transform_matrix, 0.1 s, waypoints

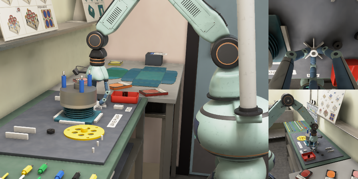R 481 -11 38, 1 0 -100, -50 -87 0, 21, tips 0 -17 148, 17 10 147, -16 9 148. Base. Camera 67 1431 465, 17 -95 -24, -98 -18 3
matrix: 0.867 -0.498 0.008 0.481 -0.498 -0.867 -0.001 -0.011 0.007 -0.003 -1.000 0.038; gripper: 0.021; thumb: 0.000 -0.017 0.148; index: 0.017 0.010 0.147; middle: -0.016 0.009 0.148
base: 0.000 0.000 0.000

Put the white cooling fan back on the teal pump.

matrix: 0.869 -0.494 0.012 0.481 -0.494 -0.870 -0.005 -0.012 0.013 -0.002 -1.000 0.038; gripper: 0.003; thumb: 0.000 -0.001 0.139; index: -0.002 -0.002 0.136; middle: 0.005 -0.003 0.135
base: 0.000 -0.001 0.000
